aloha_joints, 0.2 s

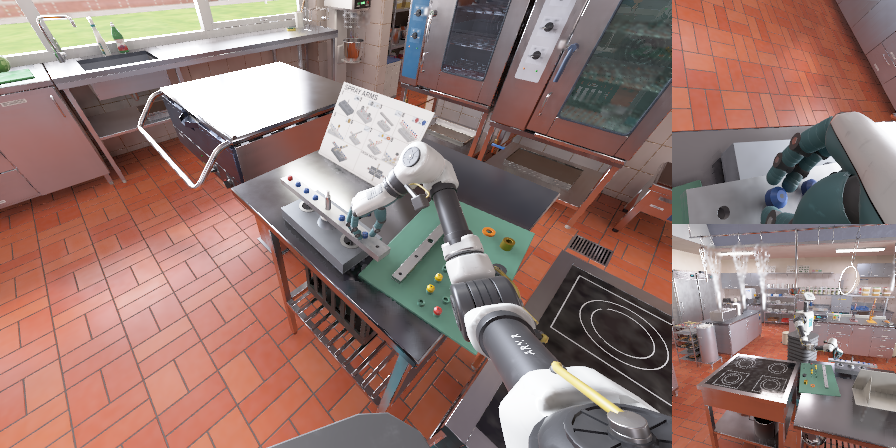R joints 40 27 67 -121 102 106, 525 -246 115, 0 0 -100, 28 96 0, 17, tips 15 30 124, 24 61 125, 6 63 126, -10 42 56, -22 42 51. Torso joints 435. Base. Head -17 44. Camera 72 -29 622, 69 -21 -69, -29 -96 0
[0.705, 0.472, 1.177, -2.106, 1.785, 1.850, 0.18, 0.015, 0.030, 0.124, 0.024, 0.061, 0.125, 0.006, 0.063, 0.126, -0.010, 0.042, 0.056, -0.022, 0.042, 0.051, 0.435, 0.000, 0.000, 0.000, -0.299, 0.759]

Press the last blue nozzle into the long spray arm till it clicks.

[0.726, 0.476, 1.188, -2.101, 1.809, 1.870, 0.27, 0.015, 0.027, 0.124, 0.024, 0.067, 0.125, 0.006, 0.067, 0.125, -0.010, 0.042, 0.061, -0.022, 0.041, 0.055, 0.435, 0.000, 0.000, 0.000, -0.298, 0.758]
